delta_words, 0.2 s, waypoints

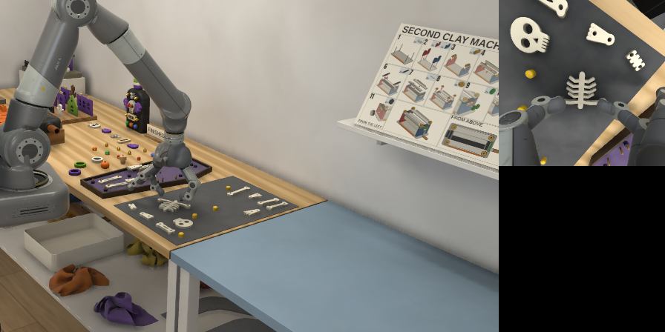R -180 752 1790, 0 100 0, -94 0 35, 51, tips 0 -39 160, 30 125 157, 0 36 163, -30 125 157. Base. Camera 786, 3 34 94, 100 -7 0

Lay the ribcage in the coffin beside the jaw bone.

R down 13 tipaway 0 open 1t500500500i500500500m500501500r500500500 B500500500
